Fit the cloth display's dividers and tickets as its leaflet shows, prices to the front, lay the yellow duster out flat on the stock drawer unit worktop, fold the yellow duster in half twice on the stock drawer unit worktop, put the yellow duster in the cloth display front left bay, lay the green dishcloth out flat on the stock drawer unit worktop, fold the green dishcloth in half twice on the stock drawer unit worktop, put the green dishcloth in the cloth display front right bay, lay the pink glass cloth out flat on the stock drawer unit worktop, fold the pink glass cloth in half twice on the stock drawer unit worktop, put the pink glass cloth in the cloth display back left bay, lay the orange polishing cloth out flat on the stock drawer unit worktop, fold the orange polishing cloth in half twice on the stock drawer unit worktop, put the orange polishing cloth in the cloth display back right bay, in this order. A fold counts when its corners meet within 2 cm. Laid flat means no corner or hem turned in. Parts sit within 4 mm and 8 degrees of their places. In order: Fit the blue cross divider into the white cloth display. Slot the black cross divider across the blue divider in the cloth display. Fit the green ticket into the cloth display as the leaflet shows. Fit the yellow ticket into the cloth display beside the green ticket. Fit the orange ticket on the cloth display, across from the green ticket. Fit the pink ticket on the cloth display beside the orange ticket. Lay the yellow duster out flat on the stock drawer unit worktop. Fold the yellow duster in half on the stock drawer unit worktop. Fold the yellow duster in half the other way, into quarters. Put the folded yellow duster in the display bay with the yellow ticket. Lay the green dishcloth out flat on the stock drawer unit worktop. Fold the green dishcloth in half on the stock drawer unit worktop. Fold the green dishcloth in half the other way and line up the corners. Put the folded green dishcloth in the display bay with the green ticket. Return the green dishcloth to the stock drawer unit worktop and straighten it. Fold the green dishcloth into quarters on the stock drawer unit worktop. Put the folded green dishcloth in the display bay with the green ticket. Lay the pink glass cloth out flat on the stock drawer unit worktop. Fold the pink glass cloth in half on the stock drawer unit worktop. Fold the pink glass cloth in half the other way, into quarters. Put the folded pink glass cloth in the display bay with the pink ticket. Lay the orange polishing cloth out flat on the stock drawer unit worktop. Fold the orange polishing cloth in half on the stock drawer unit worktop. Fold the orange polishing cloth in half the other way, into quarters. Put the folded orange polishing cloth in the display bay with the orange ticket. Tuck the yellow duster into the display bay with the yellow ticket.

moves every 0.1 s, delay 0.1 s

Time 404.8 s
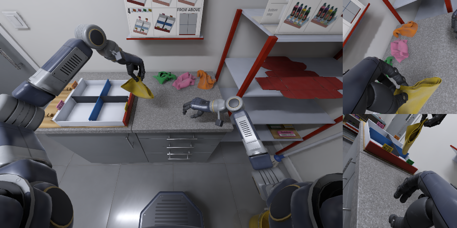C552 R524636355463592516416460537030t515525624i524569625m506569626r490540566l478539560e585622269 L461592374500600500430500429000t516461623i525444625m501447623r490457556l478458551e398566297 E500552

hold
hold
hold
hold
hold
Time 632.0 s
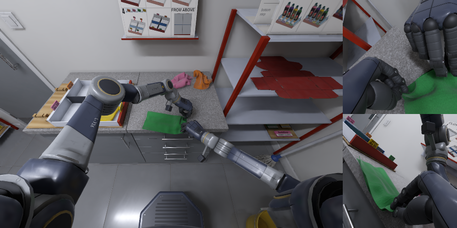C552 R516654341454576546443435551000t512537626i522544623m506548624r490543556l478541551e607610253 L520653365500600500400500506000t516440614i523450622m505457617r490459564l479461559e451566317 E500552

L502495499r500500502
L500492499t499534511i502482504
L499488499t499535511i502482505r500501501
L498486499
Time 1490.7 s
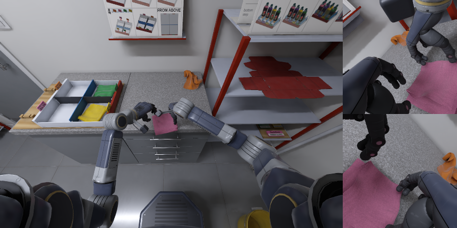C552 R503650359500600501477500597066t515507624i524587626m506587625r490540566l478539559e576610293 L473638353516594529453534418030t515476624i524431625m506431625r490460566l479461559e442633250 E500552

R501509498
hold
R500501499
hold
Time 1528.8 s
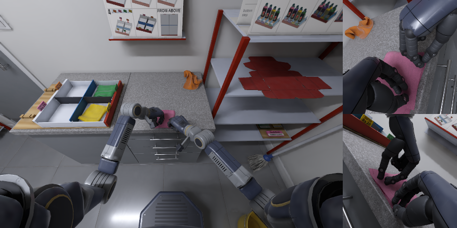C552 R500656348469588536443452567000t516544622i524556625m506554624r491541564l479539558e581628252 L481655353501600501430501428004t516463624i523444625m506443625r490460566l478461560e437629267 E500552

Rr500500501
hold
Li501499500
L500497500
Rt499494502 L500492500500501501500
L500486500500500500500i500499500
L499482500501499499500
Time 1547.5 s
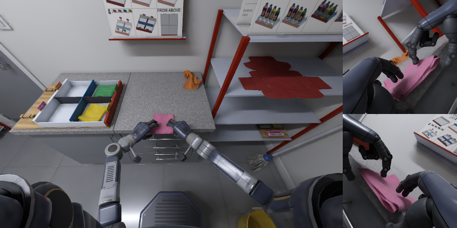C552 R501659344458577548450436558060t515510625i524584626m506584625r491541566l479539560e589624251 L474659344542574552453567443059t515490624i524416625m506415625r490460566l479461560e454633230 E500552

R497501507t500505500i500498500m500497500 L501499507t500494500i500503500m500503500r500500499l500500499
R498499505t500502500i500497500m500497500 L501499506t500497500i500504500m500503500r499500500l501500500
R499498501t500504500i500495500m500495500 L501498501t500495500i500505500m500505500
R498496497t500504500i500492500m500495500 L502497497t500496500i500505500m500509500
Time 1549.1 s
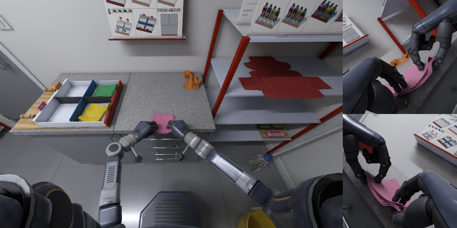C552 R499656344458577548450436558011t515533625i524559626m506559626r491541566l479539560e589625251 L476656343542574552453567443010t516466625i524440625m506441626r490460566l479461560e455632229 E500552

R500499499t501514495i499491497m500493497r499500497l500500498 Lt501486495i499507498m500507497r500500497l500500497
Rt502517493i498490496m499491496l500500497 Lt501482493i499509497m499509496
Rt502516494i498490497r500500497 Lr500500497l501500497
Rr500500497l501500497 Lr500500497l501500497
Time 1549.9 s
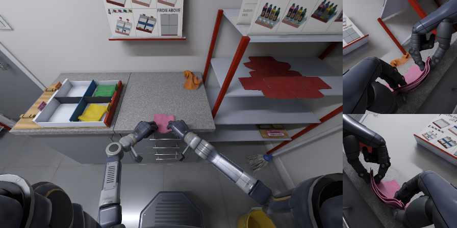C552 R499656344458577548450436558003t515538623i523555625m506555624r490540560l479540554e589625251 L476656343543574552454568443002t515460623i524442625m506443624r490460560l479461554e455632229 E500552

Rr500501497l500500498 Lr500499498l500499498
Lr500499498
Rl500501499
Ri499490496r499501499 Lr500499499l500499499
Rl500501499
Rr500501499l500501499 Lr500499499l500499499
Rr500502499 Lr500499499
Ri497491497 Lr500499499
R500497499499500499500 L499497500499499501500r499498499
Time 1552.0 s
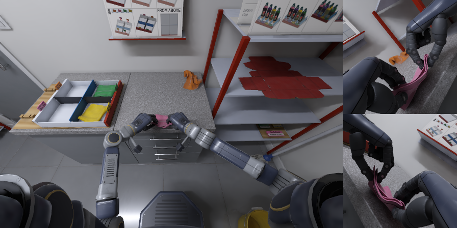C552 R498646346464584541445446564002t515538624i523555626m506554625r490543556l478541551e596617265 L476646346536582545449558436002t516460623i524442625m506444624r489457556l478458551e451634234 E500552

hold
R500494501498501498500 L499494501499500501500
R501488503497501497500 L500488503497499502500
R501483505496502496500 L500483504495499504500
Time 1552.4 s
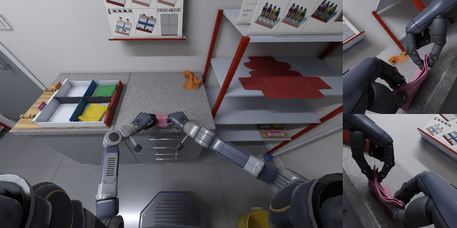C552 R499644347466586539445449566002t515538624i523555626m506554625r490543556l478541551e597615269 L476644347535583543448556435002t516460623i524442625m506444624r489457556l478458551e450634236 E500552

R501479506495502496500 L499479505494499505500
R500477505495502495500e505477531 L499477506494499506500
R500477505495502495500 L500476506494498506500
R499477505495502496500 L499476506494497505500
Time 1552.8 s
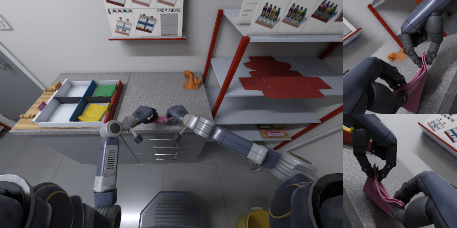C552 R499635350473591533444458571002t515538624i523555626m506554625r490543556l478541551e598606281 L476635349528589536445545429002t516460623i524442625m506444624r489457556l478458551e445634245 E500552

R499476506495502496500 L499476506493498505500
R500476505494502495500 L500476506493498505500
R500477505494502495500 L500477506494498505500
R500477506495502496500 L499477505494498505500
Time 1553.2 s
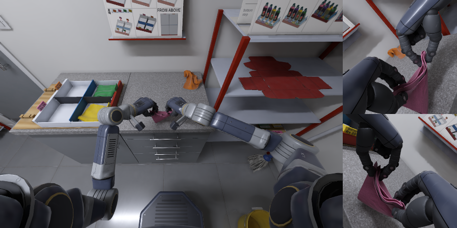C552 R499625352480595526444468576002t515538624i523555626m506554625r490543556l478541551e597596292 L476625352520594527445534424001t516460623i524442625m506445624r489457556l478458551e440632258 E500552

R500477505495502496500e496474521 L499476504494498505500
R500477503496502496500e496474519 L500476503495498504500
R500476501497502497500 L500477501495498503500
R500476499497502497500 L499478500496498503500
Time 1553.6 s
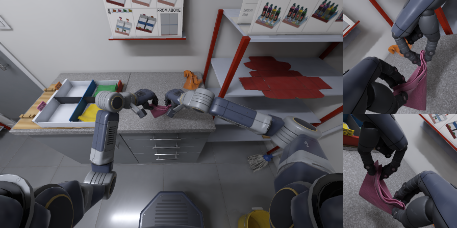C552 R498616354485597520445475579002t515538624i523555625m506554625r490543556l478541551e595586299 L476616353514597520445525420001t516460623i524442625m505445624r489457556l478458551e436627272 E500552

R500477499496502497500 L499477500497497503500
R500477499496502498500 L499477499496497502500e493484526
R500478499497502498500 L499477499496498502500
R500482499498502498500 L499482499497499502500
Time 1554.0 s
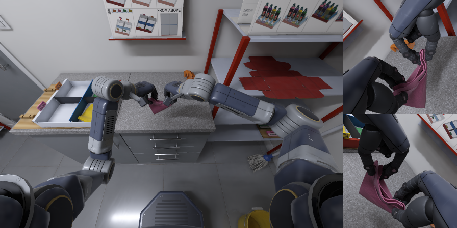C552 R498606354489598515446481582002t515538624i523555625m506554625r490543556l478541551e593579304 L476606353511598515448519417001t516460623i524442625m505445624r489457556l478458551e434621282 E500552

R501487499498501498500 L499487499498499502500
R501493499 L499493499
hold
hold
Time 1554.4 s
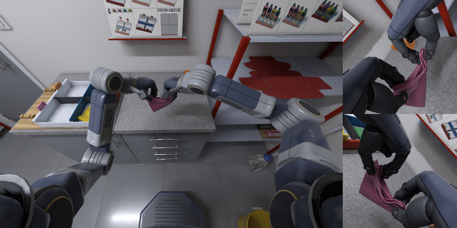C552 R498603354490599514447483583002t515538624i523555625m506554625r490543556l478541551e592576306 L476603353509599514448516416001t516460623i524442625m505445624r489457556l478458551e434618286 E500552

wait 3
B500501500
B500506500
B500512500
B501519500
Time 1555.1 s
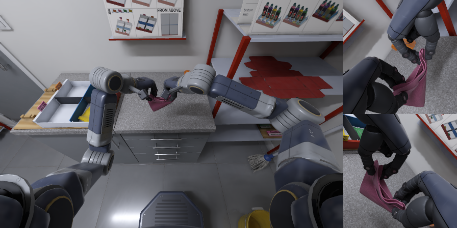C552 R498603354490599514447483583002t515538624i523555625m506554625r490543556l478541551e590576306 L476603353509599514448516416001t516460623i524442625m505445624r489457556l478458551e432618286 E500552

B502526500
B502533500
B502539500
B502545500
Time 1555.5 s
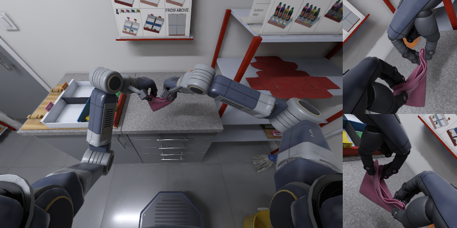C552 R498603354490599514447483583002t515538624i523555625m506554625r490543556l478541551e591576306 L476603353509599514448516416001t516460623i524442625m505445624r489457556l478458551e433618285 E500552

B502550500
B502554500
B503558500
B503562500
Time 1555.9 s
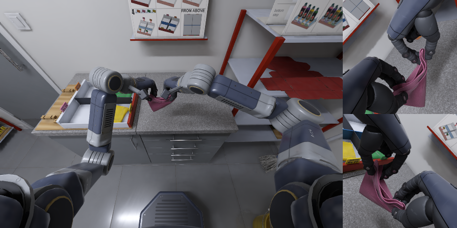C552 R498603354490599514447483583002t515538624i523555625m506554625r490543556l478541551e591576306 L476603353509599514448516416001t516460623i524442625m505445624r489457556l478458551e433618286 E500552

B503565500
B503567500
B503568500
B503569501
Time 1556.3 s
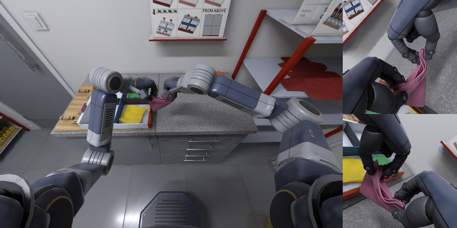C552 R498603354490599514447483583002t515538624i523555625m506554625r490543556l478541551e592576306 L476603353509599514448516416001t516460623i524442625m505445624r489457556l478458551e434618286 E500552

B503569501
B504568500
B504567500
B503565500
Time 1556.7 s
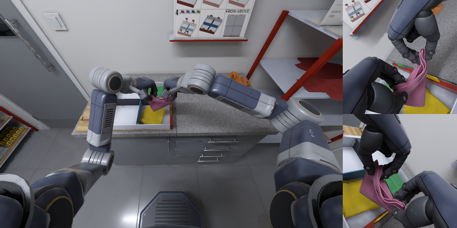C552 R498603354490599514447483583002t515538624i523555625m506554625r490543556l478541551e596576306 L476603353509599514448517416001t516460623i524442625m505445624r489457556l478458551e437618286 E500552

B502563500
B503559500
B503555500
B502551500
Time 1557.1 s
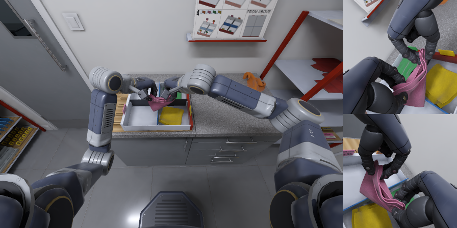C552 R498603354491599514447483583002t515538624i523555625m506554625r490543556l478541551e592576306 L477603353509599514448517416001t516460623i524442625m505445624r489457556l478458551e434618286 E500552

B502546500
B502540500
B502534500
B501528500
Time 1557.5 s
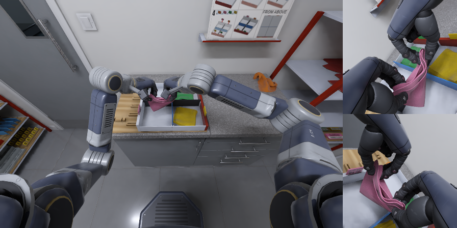C552 R499603354491599514447483583002t515538624i523555625m506554625r490543556l478541551e593576306 L477603353509599514448517416001t516460623i524442625m505445624r489457556l478458551e434618286 E500552

B501521500
B501515500
B501508500
L501499499
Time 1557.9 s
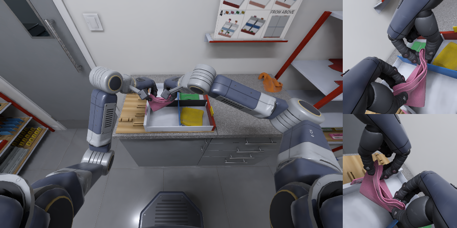C552 R499603354491599514447483583002t515538624i523555625m506554625r490543556l478541551e593576306 L477603353509599514448517416001t516460623i524442625m505445624r489457556l478458551e434618286 E500552

hold
hold
hold
hold
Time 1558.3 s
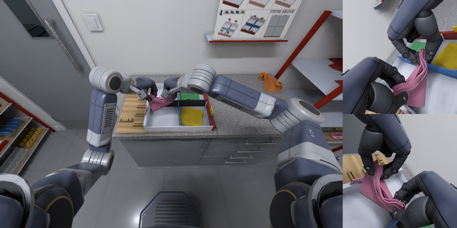C552 R498603354490599514447483583002t515538624i523555625m506554625r490543556l478541551e591576306 L476603353509599514448516416001t516460623i524442625m505445624r489457556l478458551e433618286 E500552

hold
hold
hold
hold
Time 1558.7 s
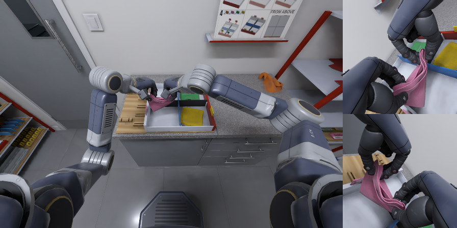C552 R498603354490599514447483583002t515538624i523555625m506554625r490543556l478541551e592576306 L476603353509599514448516416001t516460623i524442625m505445624r489457556l478458551e434618286 E500552

R501501495 L501501495
R501503490 L501503490
R502505485 L502504485
R503506482 L502505482
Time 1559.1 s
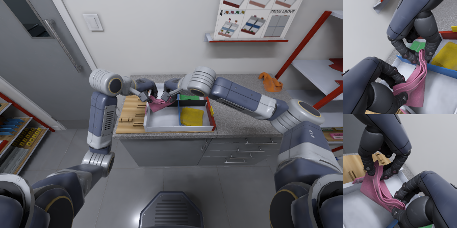C552 R499604350490599514447483583002t515538624i523555625m506554625r490543556l478541551e593577305 L477604350509599514448517416001t516460623i524442625m505445624r489457556l478458551e434620283 E500552

R504507481 L502506481
R504507481 L502507481501500500500
R504507481500501500500 L502507481
R504507481e506504494 L503506481
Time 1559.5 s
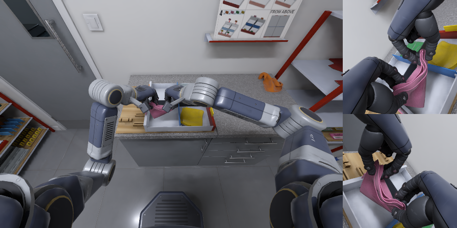C552 R500607343490599514447483583002t515538624i523555625m506554625r490543556l478541551e595581302 L478607342509598515448518416001t516460623i524442625m505445624r489457556l478458551e435625277 E500552

R503507482e506503495 L503506481
R503507483 L503507482
R502511486 L501512486
R501516490 L500516490
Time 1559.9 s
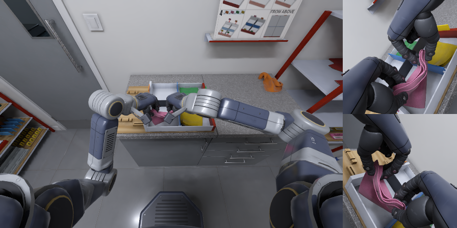C552 R501611336490598514448483583002t515538624i523555625m506554625r490543556l478541551e597583300 L480611335509598515448518416001t516460623i524442625m505445624r489457556l478458551e437628269 E500552

R500518492 L500518492
R500518493 L499517493
R500516498 L499515498
R500514505e501504497 L499514505
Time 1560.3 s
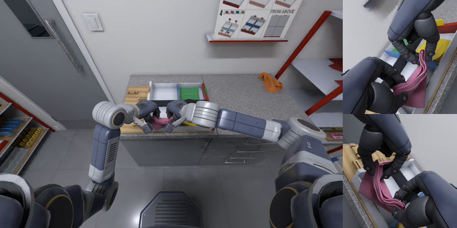C552 R501619334490599514448483583002t515538624i523555625m506554625r490543556l478541551e597589297 L480619333509598515448517416001t516460623i524442625m505445624r489457556l478458551e439631260 E500552

R501513511e501501498 L500513511
R501512514e500502499 L500512514
R500511515e499503499 L499511515
R500511514e498502500 L499511515
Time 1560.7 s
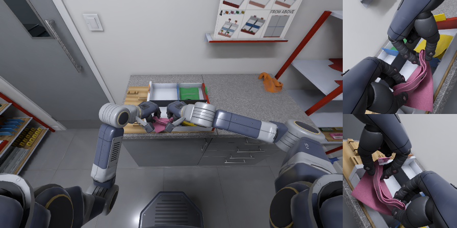C552 R501624339490599514448483583002t515538624i523555625m506554625r490543556l478541551e597590296 L480624339509599514448517416001t516460623i524442625m505445624r489457556l478458551e440632259 E500552

R501511515e498501501 L499510515
R501511516e498502501 L499510515
R500510516501500500500e497501502 L499510516
R501509516 L499509516
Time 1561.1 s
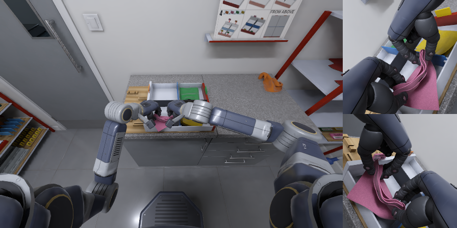C552 R501629346490599514448483583002t515538624i523555625m506554625r490543556l478541551e596590296 L480629346509599514448517416001t516460623i524442625m505445624r489457556l478458551e439631261 E500552

R501509516 L499509516
R501510516 L499509516
R500510516 L499510516
R500509516 L499509516
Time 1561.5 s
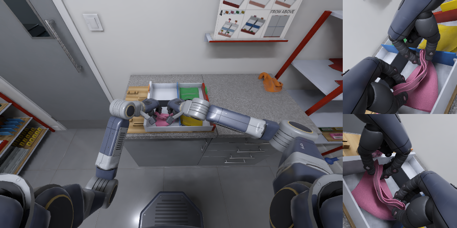C552 R501634353490598514448483583002t515538624i523555625m506554625r490543556l478541551e595591297 L480634353509599514448517416001t516460623i524442625m505445624r489457556l478458551e438630264 E500552

R500509516 L499509516
R500509515 L499509516
R501507512 L499507512
R501504508 L500504508
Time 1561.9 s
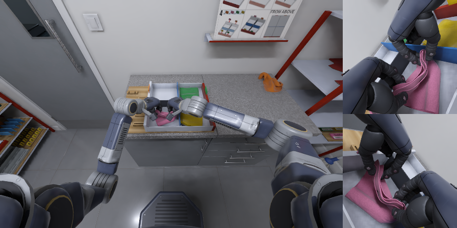C552 R501638360490599514447483583002t515538624i523555625m506554625r490543556l478541551e593592298 L480638359509599514448517416001t516460623i524442625m505445624r489457556l478458551e438629267 E500552

R501502504 L500501504
R501500501
hold
hold
hold
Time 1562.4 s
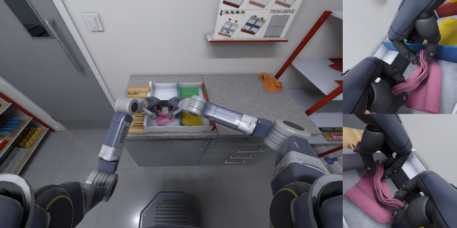C552 R501639361490598514448482583002t515538624i523555625m506554625r490543556l478541551e592592298 L480638361509599515448517416001t516460623i524442625m505445624r489457556l478458551e438629268 E500552

R501495499e501494503 L499494498
R501489497 L499489497
R501483496 L499483496
R500480495 L499479494
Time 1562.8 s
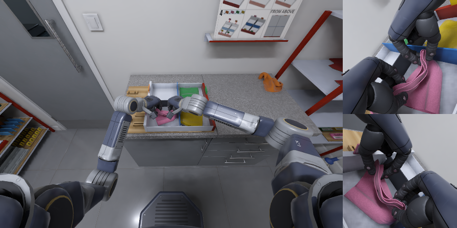C552 R501635360490598515448482583002t515538624i523555625m506554625r490543556l478541551e593590299 L480634360509598515448517416001t516460623i524442625m505445624r489457556l478458551e438628269 E500552

R500479493500500499500 L499478492
R500479491499500499500 L499479490499500501500
R501480489 L499481488
R501481488499500499500e503487504 L499481488499500501500
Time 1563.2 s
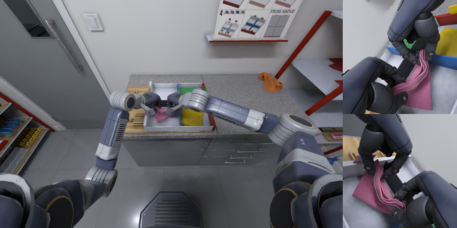C552 R501626356491599514447483583002t515538624i523555625m506554625r490543556l478541551e594586300 L480626356508599514448516416001t516460623i524442625m505445624r489457556l478458551e437627271 E500552

R500482487498500499500 L499481487498500501500
R500482487498500498500 L500481487
R500484485 L500484485498500501500
R500486482499500499500 L499486483
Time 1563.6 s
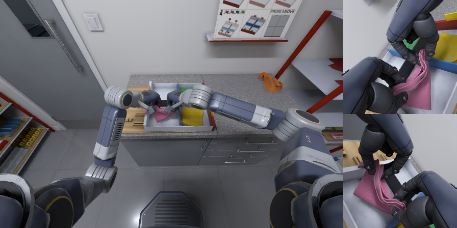C552 R501619350492599512447486584002t515538624i523555625m506554625r490543556l478541551e595582302 L480619350507599512448514416001t516460623i524442625m505445624r489457556l478458551e437626274 E500552

R501487480498500499500 L499488481498500501500
R500488480498500498500 L499489480498500502500
R500489481498500498500e500490503 L500489480498500502500
R500490481e501490502 L499490480498500501500
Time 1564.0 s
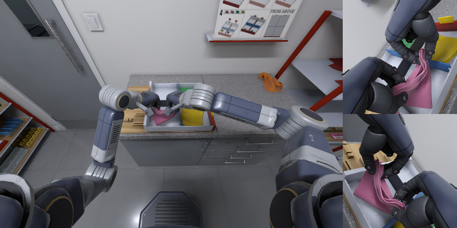C552 R501614342494599509447489584002t515538624i523555625m506554625r490543556l478541551e595579302 L480614342506599510448511415001t516460623i524442625m505445624r489457556l478458551e437626275 E500552

R500491481498500499500 L499491479498500501500
R500493480 L499493479
R500497478499500499500 L500497479499501501500
R500502478499500498500 L500501478498501501500
